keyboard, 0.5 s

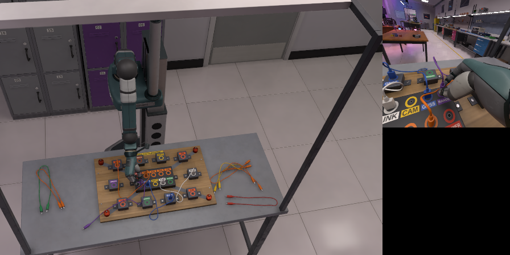R -83 1777 1089, 49 81 -32, -44 -8 -89, 0, tips 13 36 124, 16 57 124, 7 45 63. Base. Camera 1846, 8 77 63, 100 -10 0

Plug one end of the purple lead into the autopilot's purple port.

> a1 f2 s2 x1 thumb 1 7 -3 index 2 -6 -3
